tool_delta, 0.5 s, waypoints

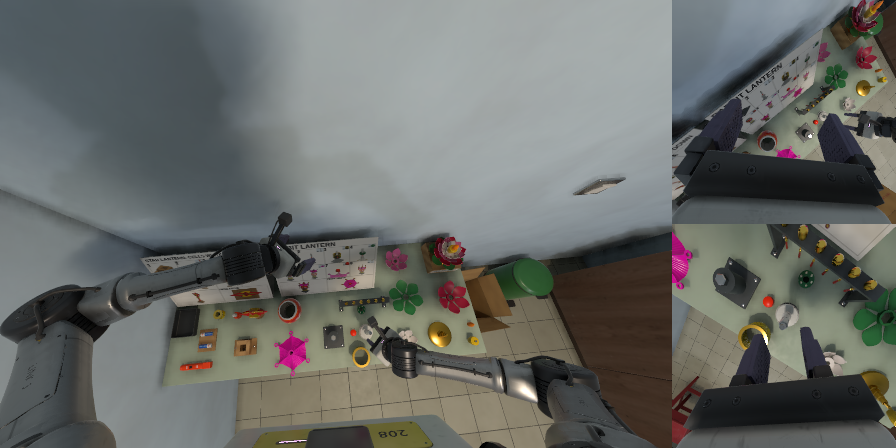R 142 882 -47, -28 93 25, 67 0 75, 40. L -110 589 176, 44 81 38, 74 -9 -67, 94. Base. Camera 1057, 0 91 40, 100 0 0

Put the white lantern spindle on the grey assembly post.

R501500564498500506500 L500500500 B500500500
